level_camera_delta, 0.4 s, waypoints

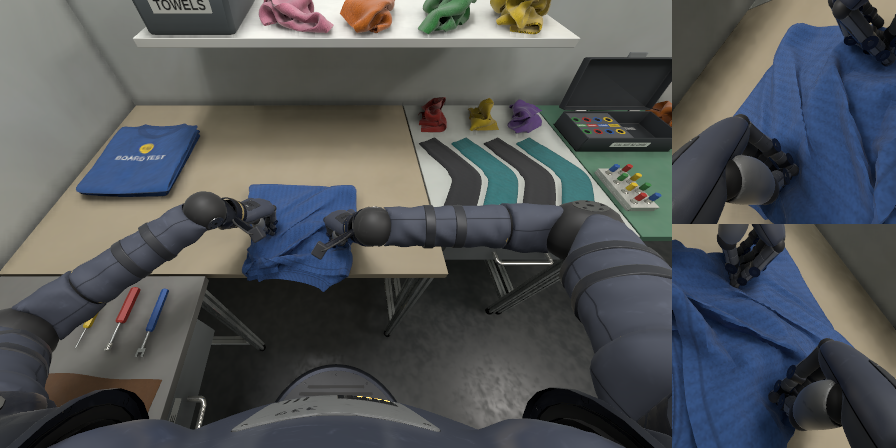R 1 574 349, 0 100 0, -50 0 87, 0, tips 13 49 121, 22 48 125, 2 48 125, -13 47 122, -27 49 109. L -179 574 385, -1 100 0, -50 0 -86, 0, tips 13 -51 121, 22 -51 126, 2 -47 124, -12 -47 122, -28 -49 109. Base. Head 0 54. Camera 597, 0 81 58, 100 0 0

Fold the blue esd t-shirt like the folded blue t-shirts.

R525502491500495500500t506524485i497483491m502491495r500500500l500500500 L523501483499495499501t506476485i497519490m502507496r500499500l500500500 B500500500
